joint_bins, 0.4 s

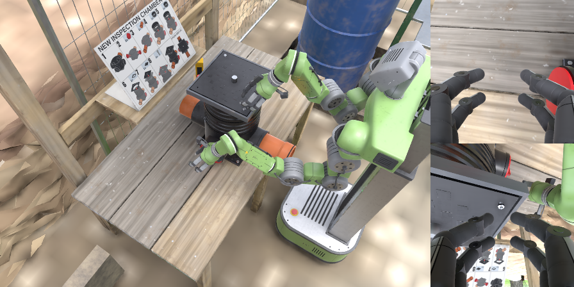R joints -53 58 71 17 46 -152 -7, 480 225 479, 51 23 -83, -38 92 3, 20, tips 18 -18 147, 18 19 147, -18 18 146, -18 -18 147. L joints 26 -5 81 55 47 -119 111, 589 415 206, 55 14 -82, 10 -99 -10, 45, tips 19 30 147, 18 -31 146, -18 -31 147, -18 31 147. Torso joints 456. Base. Camera 121 1011 1474, 30 -47 -83, -84 -54 0

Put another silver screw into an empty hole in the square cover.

136 125 134 128 133 127 123 41 128 128 128 128 128 128 128 128 128 128 128 128 128 128 128 128 128 128 128 92 128 128 128 128 128 128 128 128 128 128 128 128 128 128 128 128
